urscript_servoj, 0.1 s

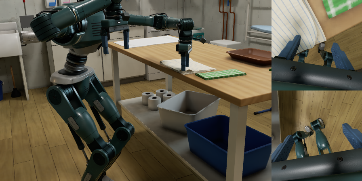R joints 100 69 -75 127 -72 107 -98, 330 -267 728, 0 0 -100, -34 -94 0, 110. L joints 82 18 -82 72 -98 94 -127, 541 83 577, -2 1 -100, 1 -100 -1, 70. Torso joints 360. Camera 860 -1364 944, -36 88 -31, 93 37 -5
servoj([1.7483, 1.1958, -1.3048, 2.2205, -1.2505, 1.8636, -1.7147]) # right
rq_move(0) # right
servoj([1.4301, 0.3213, -1.4314, 1.2567, -1.7176, 1.6349, -2.2115]) # left
rq_move(93) # left
set_torso([0.360])

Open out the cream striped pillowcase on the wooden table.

servoj([1.4209, 0.3207, -1.4359, 1.2540, -1.7235, 1.6248, -2.2130]) # left
